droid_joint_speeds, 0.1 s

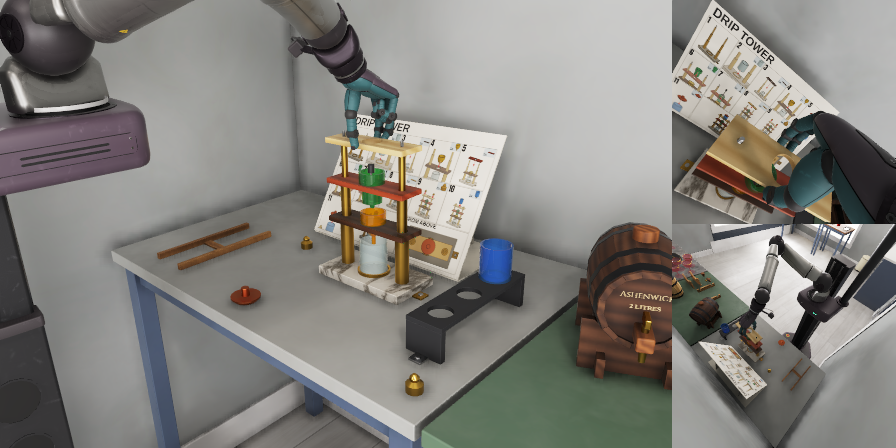R joints 70 75 77 111 71 -45 -131, 556 -91 286, 1 -2 -100, 100 8 1, 53, tips 15 8 125, 23 77 126, 6 77 126, -10 43 56, -22 42 51. Torso joints 859. Base. Camera -166 -886 526, 58 73 -36, 77 -64 -4

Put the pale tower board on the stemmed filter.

[-0.01, -0.02, 0.02, 0.01, 0.02, -0.02, 0.01, 0.38, -0.001, -0.030, 0.000, 0.000, 0.023, 0.002, 0.002, 0.023, 0.001, 0.000, 0.000, 0.000, 0.000, 0.000, 0.000, 0.000, 0.000, 0.000, 0.00]
